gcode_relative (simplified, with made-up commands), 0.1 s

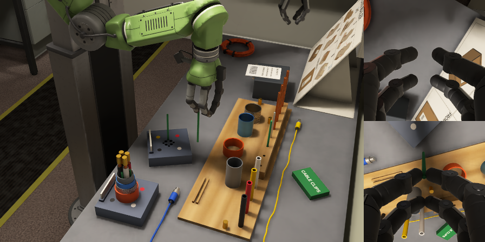R 399 -132 987, 1 1 -100, 3 100 1, 2, tips 18 -9 147, 18 9 147, -18 7 146, -18 -7 146. L 354 575 957, 0 -1 -100, 82 58 0, 15, tips 18 16 147, 18 -15 147, -18 -15 147, -18 15 147. Base. Camera 841 -904 1626, -44 66 -61, 83 55 0

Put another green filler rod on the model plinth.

T1 G91 G1 X-14.0 Y-6.6 Z0.1 A0.1 B0.1 C1.3 S0.0
T2 G91 G1 X0.0 Y0.0 Z0.0 A0.0 B0.0 C0.0 S15.2
